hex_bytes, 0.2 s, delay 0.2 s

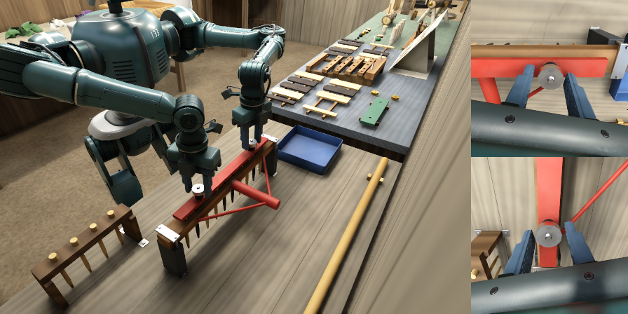R -93 506 526, 1 100 -1, 94 -1 -35, 41. L 44 504 723, 1 100 0, 74 -1 67, 41. Base. Camera 702, 0 61 79, 100 1 0

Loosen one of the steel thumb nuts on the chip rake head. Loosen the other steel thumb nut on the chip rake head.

800800800801808960FE0800800800800803981FE5800800800
